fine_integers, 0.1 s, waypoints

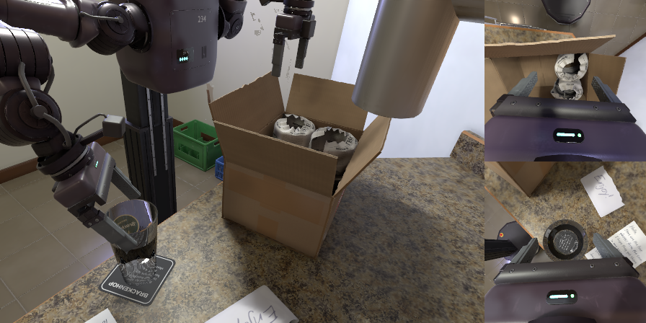R 439 -463 1063, 33 39 -86, 77 -64 0, 110. L 441 25 1231, 0 0 -100, 0 100 0, 110. Camera 790 -669 1414, -47 71 -52, 80 59 8
43894,-46255,106349,-25643,-11943,-7057,11000,44128,2543,123050,-7,-31396,-42,11000

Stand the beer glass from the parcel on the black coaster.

40491,-50208,114965,-25682,-11927,-7043,11000,44117,2566,123029,-6,-31410,-22,11000
